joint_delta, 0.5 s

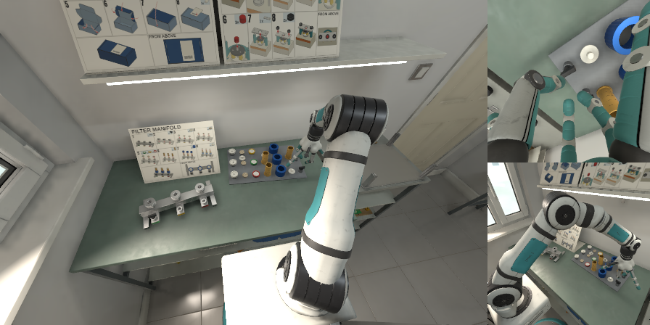R joints 27 39 90 0 51 -26, 589 -266 114, 0 0 -100, 100 -1 0, 27, tips 0 -22 147, 111 -36 130, 12 17 147, -13 17 147, -111 -36 130. Torso joints 713. Base. Camera 20 171 817, 65 -12 -75, -18 -98 0

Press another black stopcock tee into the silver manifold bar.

R501550512502434503500t500500500i502500498m500500500r500500500l498500498 B500500500
